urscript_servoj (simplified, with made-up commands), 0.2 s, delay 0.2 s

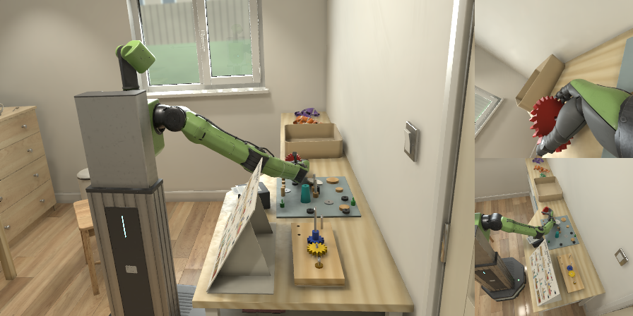R joints -13 61 58 33 154, 480 -580 57, 77 63 -14, 61 -78 -16, 91, tips 16 -6 125, 20 103 125, 3 99 125, -12 97 122. Torso joints 622. Base. Camera -1391 -736 737, 92 21 -32, 20 -98 -6
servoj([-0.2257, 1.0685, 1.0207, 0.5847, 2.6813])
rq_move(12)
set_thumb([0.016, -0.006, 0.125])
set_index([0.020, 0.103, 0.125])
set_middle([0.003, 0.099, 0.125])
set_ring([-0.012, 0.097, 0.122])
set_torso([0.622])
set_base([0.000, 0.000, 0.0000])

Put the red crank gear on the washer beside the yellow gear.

servoj([-0.2360, 1.0968, 1.0467, 0.5846, 2.7047])
rq_move(51)
set_thumb([0.014, 0.021, 0.126])
set_index([0.021, 0.089, 0.128])
set_middle([0.004, 0.086, 0.125])
set_ring([-0.012, 0.092, 0.122])
set_base([0.000, 0.000, -0.0004])
